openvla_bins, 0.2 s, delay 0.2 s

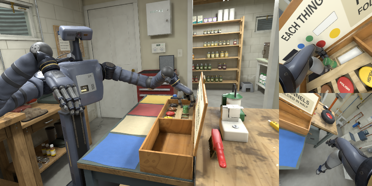R -248 50 621, 7 97 25, 78 10 -62, 96, tips 15 -12 123, 21 106 124, 4 106 125, -13 107 122, -28 104 102. L 268 76 1010, 7 97 25, -95 -2 31, 27, tips 15 -25 124, 23 -67 125, 6 -67 125, -10 -43 56, -22 -42 51. Base. Camera 432, -7 -97 -25

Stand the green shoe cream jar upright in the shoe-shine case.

128 128 128 128 128 128 255 128 128 128 128 128 128 128 128 128 128 128 128 128 128 128 128 129 128 128 128 128 33 128 128 128 128 128 128 128 128 128 128 128 128 128 128 128 128 128 128
